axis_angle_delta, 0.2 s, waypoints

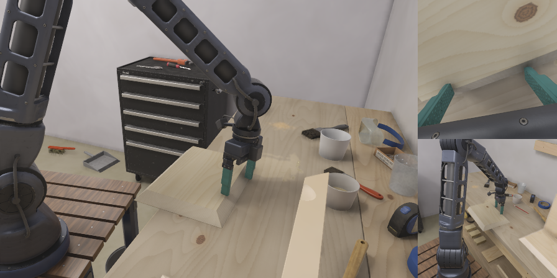R 660 79 1031, -6 -10 -99, 44 89 -11, 109. Camera 680 -585 1471, -13 89 -44, 99 17 4

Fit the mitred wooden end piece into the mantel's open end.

position: -0.2 2.3 -1.1; rotation: 0.09 0.00 1.00 14.5; gripper: 11.0
